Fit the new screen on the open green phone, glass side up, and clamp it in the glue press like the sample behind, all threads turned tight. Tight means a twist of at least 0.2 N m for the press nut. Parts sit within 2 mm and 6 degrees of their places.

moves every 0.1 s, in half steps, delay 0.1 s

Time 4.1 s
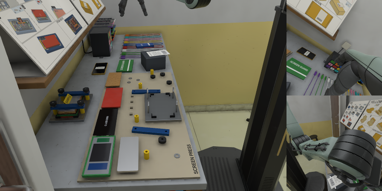C530 R486563586500600500401500512115t519487648i527625649m505626650r484626645e561535520

hold
B496500500
B485500500
B472500500
B461500500
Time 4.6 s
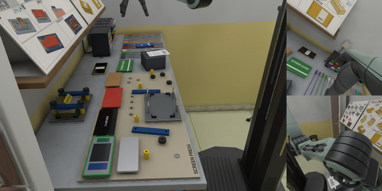C530 R491564586501600500401501512115t519487648i527625649m505626650r484626645e567535520

B453500500
B451500500
B454500499
B461500499
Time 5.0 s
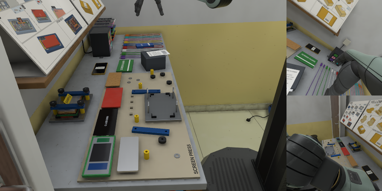C530 R514563583500600500401500512115t519487648i527625649m505626650r484626645e588535517

B472500500
B486500500
B497500503
B501500512
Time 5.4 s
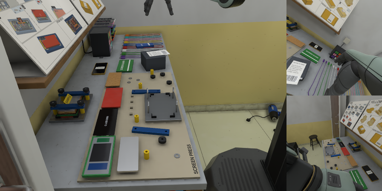C530 R522563582500600500401500512115t519487648i527625649m505626650r484626645e596535516

B501500524
R499498497 B500500535
B500500544
R501498496 B500500551
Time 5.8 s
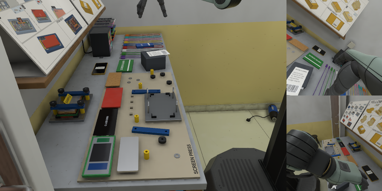C530 R509563568500600500400500501115t519487648i527625649m505626650r484626645e590535510

B500500556
B500500559
B500500559
R503498499 B500500558
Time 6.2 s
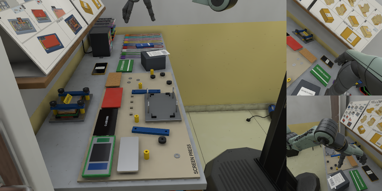C530 R493563544500600500401500486115t519487648i527625649m505626650r484626645e584535502

R503498499 B500500554
B500500547
B500500539
B500500529
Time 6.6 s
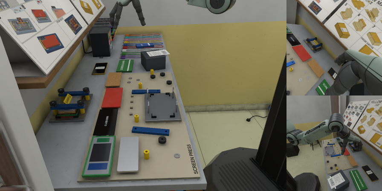C530 R481563516500600500405500469115t519487648i527625649m505626650r484626645e577535488

R501500503 B500500518
B500500507
R503498505
hold
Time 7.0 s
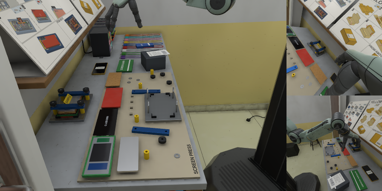C530 R480563510500600500406500466115t519487648i527625649m505626650r484626645e576535485

R500500500
hold
hold
hold
